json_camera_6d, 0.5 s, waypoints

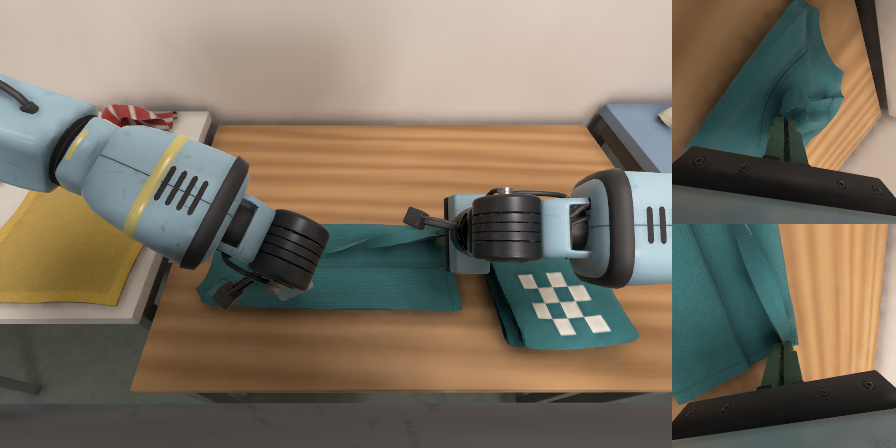R 188 22 572, -1 8 100, 0 -100 8, 3. L -101 61 551, -24 16 96, -39 -92 5, 4. Base. Head 0 54. Camera 516, 0 -59 -81
{"right": {"position": [0.188, 0.022, 0.572], "rotation": [-1.000, -0.004, -0.007, 0.003, -0.997, 0.079], "gripper": 0.003}, "left": {"position": [-0.101, 0.061, 0.551], "rotation": [-0.888, 0.359, -0.286, -0.389, -0.920, 0.053], "gripper": 0.004}, "base": [0.000, 0.000, 0.000], "head": [-0.001, 0.942]}

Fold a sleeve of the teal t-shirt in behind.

{"right": {"position": [0.190, -0.005, 0.584], "rotation": [-1.000, -0.004, -0.006, 0.003, -0.990, 0.141], "gripper": 0.004}, "left": {"position": [-0.101, 0.062, 0.551], "rotation": [-0.888, 0.359, -0.286, -0.389, -0.920, 0.053], "gripper": 0.005}, "base": [0.000, 0.000, 0.000], "head": [-0.003, 0.942]}
